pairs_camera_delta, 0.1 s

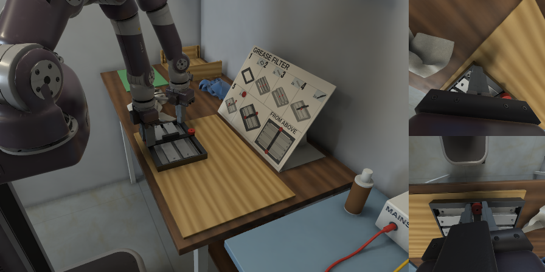R -184 12 972, -1 83 56, -55 -47 69, 25. L -86 -65 1105, 0 83 56, 84 30 -44, 0. Base. Camera 613, 0 -83 -56

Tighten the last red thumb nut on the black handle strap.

R: position x=+0 y=+0 z=+0 rotation rx=-0.2 ry=+24.8 rz=+16.9 grip=-9 | L: position x=+0 y=+1 z=+1 rotation rx=+0.0 ry=+0.0 rz=-0.1 grip=+1 | base forward=+0 left=+0 turn_left=+0.0
